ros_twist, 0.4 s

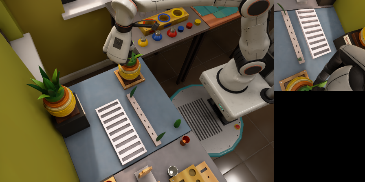R 579 -224 239, -31 -33 -89, 70 55 -45, 0, tips 21 55 176, 23 74 178, 9 64 89, -15 61 79, -31 60 72. Base. Camera 793 313 982, -22 -43 -88, -92 39 4

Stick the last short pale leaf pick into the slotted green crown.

twist: {linear: {x: -0.004, y: -0.046, z: -0.003}, angular: {x: 0.02, y: 0.02, z: 0.49}}
gripper: {position: 0.000}
thumb: {thumb_x: 0.000, thumb_y: 0.000, thumb_z: 0.000}
index: {index_x: 0.000, index_y: 0.000, index_z: 0.000}
middle: {middle_x: 0.000, middle_y: 0.000, middle_z: 0.000}
ring: {ring_x: 0.000, ring_y: 0.000, ring_z: 0.000}
little: {little_x: 0.000, little_y: 0.000, little_z: 0.000}
cmd_vel: {linear: {x: 0.000, y: 0.000}, angular: {z: 0.000}}
